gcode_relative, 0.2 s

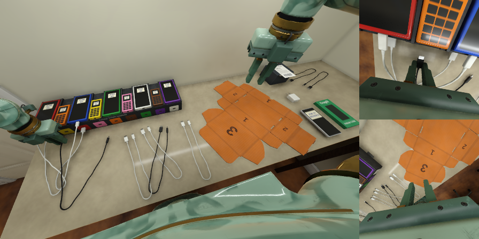R 408 -328 1032, 0 0 -100, -50 -87 0, 24. L 513 404 798, 3 0 -100, -1 -100 0, 15. Base. Camera 175 -20 1266, 54 -16 -83, -28 -96 0

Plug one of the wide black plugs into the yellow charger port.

T2 G91 G1 X6.1 Y-0.5 Z-3.8 A0.0 B0.0 C0.0 S7.6
